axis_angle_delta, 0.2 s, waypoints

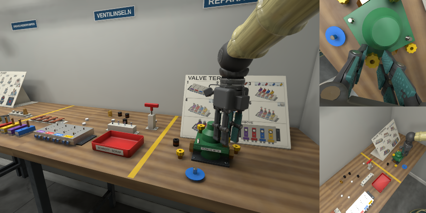R 798 -180 107, -1 0 -100, 82 -57 -1, 30. Base. Camera 313 -227 321, 84 48 -26, 50 -87 -1

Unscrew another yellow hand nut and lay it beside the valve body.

position: -0.7 -2.0 0.0; rotation: 0.73 -0.14 0.67 0.4
base: 0.0 0.0 0.0
